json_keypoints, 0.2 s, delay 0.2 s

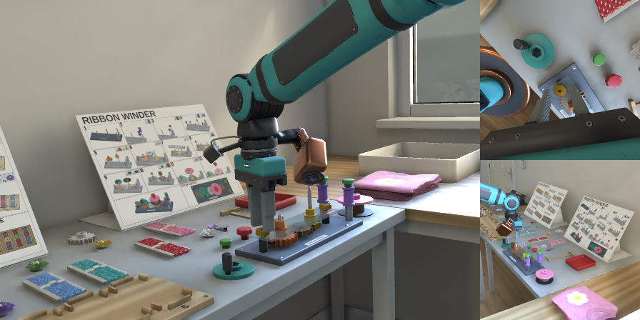R 553 -83 67, 0 0 -100, 95 -30 0, 35. Camera -60 538 311, 72 -68 -15, -69 -72 -6
{"arm": {"points": [553.0, -82.7, 187.1, 526.5, -74.9, 67.2, 578.9, -91.2, 67.1]}}

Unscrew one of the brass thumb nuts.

{"arm": {"points": [552.7, -81.8, 177.6, 542.8, -78.9, 57.7, 561.9, -84.9, 57.6]}}
